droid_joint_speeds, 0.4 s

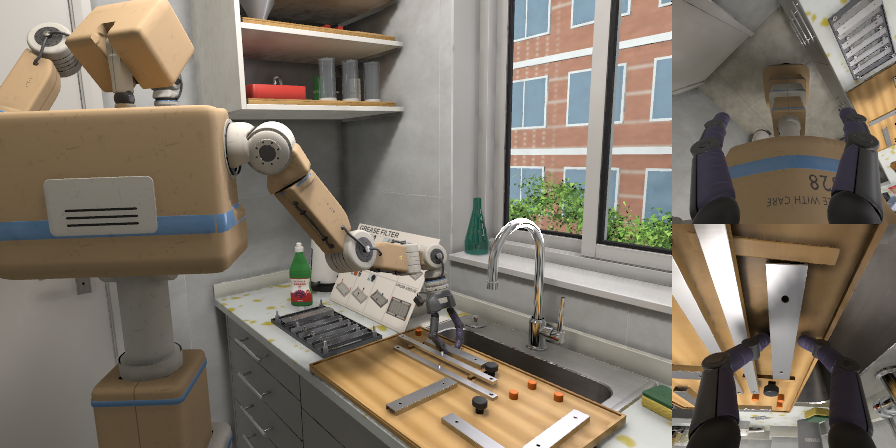R joints 12 29 38 54 23 -84 -14, 191 -689 32, -24 -17 -95, 60 -80 0, 32, tips 0 -25 146, 0 24 146. L joints 147 -6 -102 89 -70 57 -80, 284 14 504, 0 0 -100, 0 -100 0, 126, tips 0 75 146, 0 -74 147. Torso joints 661. Base. Camera -894 -419 552, 99 1 -17, 0 -100 -4

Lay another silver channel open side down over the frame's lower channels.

[0.00, 0.00, 0.00, 0.00, 0.00, 0.00, 0.00, 0.81, 0.000, 0.010, 0.000, 0.000, -0.011, 0.000, 0.00, 0.00, 0.00, 0.00, 0.00, 0.00, 0.00, 0.00, 0.000, 0.000, 0.000, 0.000, 0.000, 0.000, 0.000, 0.000, 0.000, 0.000]
